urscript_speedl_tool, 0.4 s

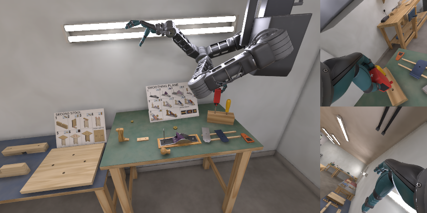R -156 31 954, -81 57 -11, -57 -82 -7, 96, tips 15 -12 123, 21 106 124, 4 106 125, -13 107 122. L 397 419 979, 1 100 0, -96 1 27, 36, tips 15 -21 124, 24 -71 125, 6 -72 125, -10 -42 56. Base. Camera 680, -3 47 88, 100 5 0

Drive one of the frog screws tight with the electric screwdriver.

speedl(in_tool([0.000, 0.000, 0.000, 0.00, 0.00, 0.00]), a=5) # right
rq_move(0) # right
set_thumb([0.000, 0.000, 0.000]) # right
set_index([0.000, 0.000, 0.000]) # right
set_middle([0.000, 0.000, 0.000]) # right
set_ring([0.000, 0.000, 0.000]) # right
speedl(in_tool([0.052, 0.046, -0.123, -0.01, 0.01, -0.16]), a=5) # left
rq_move(200) # left
set_thumb([0.000, 0.000, 0.000]) # left
set_index([0.000, 0.000, 0.000]) # left
set_middle([0.000, 0.000, 0.000]) # left
set_ring([0.000, 0.000, 0.000]) # left
set_base([0.000, 0.000, 0.000])
